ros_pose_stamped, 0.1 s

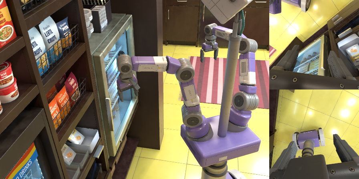R 484 -173 467, 0 0 -100, 0 -100 0, 94. L 87 515 581, 21 -8 -97, -10 99 -10, 73. Camera -1139 789 1437, 81 -20 -55, -28 -96 -6
right_pose: {position: {x: 0.4836, y: -0.1735, z: 0.4667}, orientation: {x: -1.000, y: 0.000, z: 0.000, w: 0.001}}
right_gripper: {position: 0.0940}
left_pose: {position: {x: 0.0866, y: 0.5149, z: 0.5810}, orientation: {x: -0.057, y: 0.992, z: -0.044, w: 0.103}}
left_gripper: {position: 0.0732}

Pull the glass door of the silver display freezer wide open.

right_pose: {position: {x: 0.4839, y: -0.1734, z: 0.4665}, orientation: {x: -1.000, y: 0.000, z: 0.000, w: 0.000}}
left_pose: {position: {x: 0.0908, y: 0.5632, z: 0.5579}, orientation: {x: -0.106, y: 0.984, z: -0.063, w: 0.125}}
left_gripper: {position: 0.0692}
